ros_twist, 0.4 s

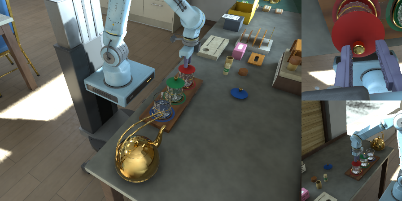R 438 73 140, 4 0 -100, 7 -100 0, 30. Camera 721 -728 660, -38 63 -68, 85 52 1

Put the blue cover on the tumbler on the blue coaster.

twist: {linear: {x: 0.178, y: 0.063, z: -0.042}, angular: {x: 0.00, y: 0.00, z: 0.06}}
gripper: {position: 0.030}
